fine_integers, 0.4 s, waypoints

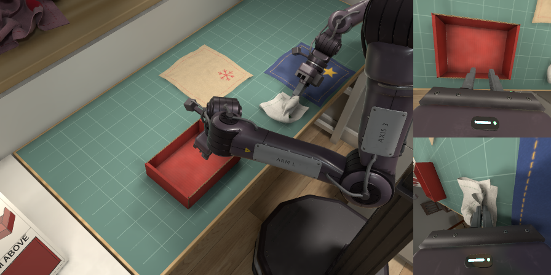R 342 -98 23, 0 70 -71, -7 -71 -70, 2. L 365 297 118, 21 -8 -97, -1 -100 8, 30. Base. Camera -25 783 979, 39 -47 -79, -74 -67 3
34230,-9816,2308,-23663,820,359,248,36460,29674,11811,30411,-69,3251,3001,0,0,0

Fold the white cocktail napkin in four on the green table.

33936,-10468,2150,-23417,821,388,0,36444,29692,11809,30400,-68,3249,3001,1,-9,0
